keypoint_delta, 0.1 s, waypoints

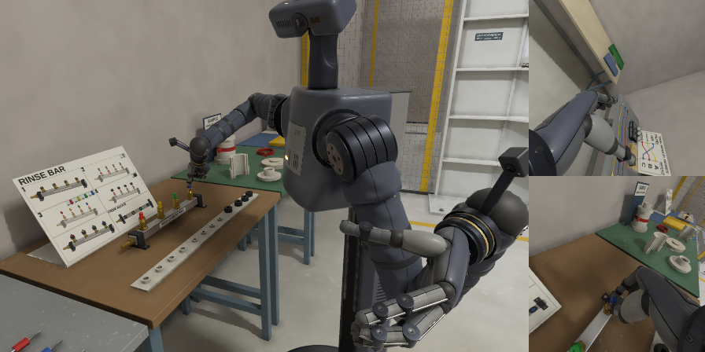R -312 460 1263, -37 93 3, 10 1 100, 2, tips 15 34 124, 16 56 126, 7 45 63, -10 42 56, -22 41 51. L 92 213 303, -100 -5 5, 7 -33 94, 96, tips 15 12 123, 21 -106 124, 4 -106 125, -13 -107 122, -28 -104 102. Base. Camera 575, -1 33 94, 100 3 0

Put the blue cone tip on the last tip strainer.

R500512500500500504500500496t501511497i502488496m500500500r500500500l501499501 L500500500 B500500500
